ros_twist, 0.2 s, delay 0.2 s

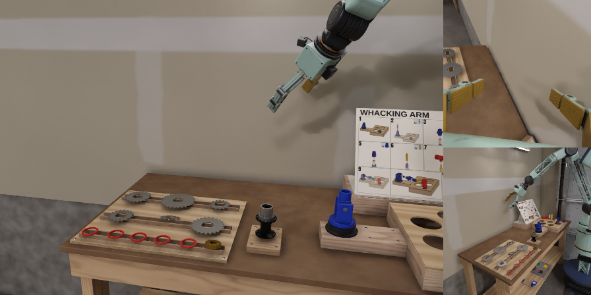R 774 531 345, 56 43 -71, 78 -57 26, 176. Base. Camera -468 508 519, 94 19 -27, 20 -98 1

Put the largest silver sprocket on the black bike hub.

twist: {linear: {x: -0.170, y: 0.197, z: -0.054}, angular: {x: 0.06, y: 0.32, z: 0.15}}
gripper: {position: 0.175}
cmd_vel: {linear: {x: 0.000, y: 0.000}, angular: {z: 0.00}}
